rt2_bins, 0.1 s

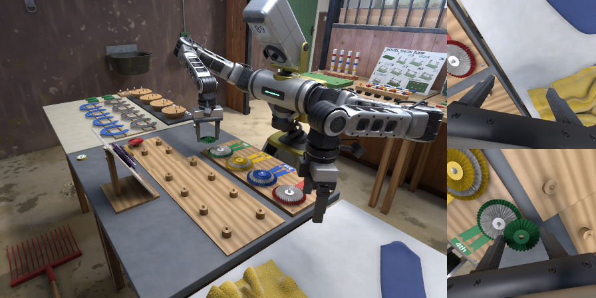R 342 -110 82, 1 0 -100, 94 -35 1, 63. L 411 430 131, 1 0 -100, 65 76 1, 95. Base. Camera 893 721 537, -54 -71 -45, -80 60 0

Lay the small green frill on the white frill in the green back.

0 120 135 125 128 128 128 113 128 128 128 128 128 128 35 128 128 128
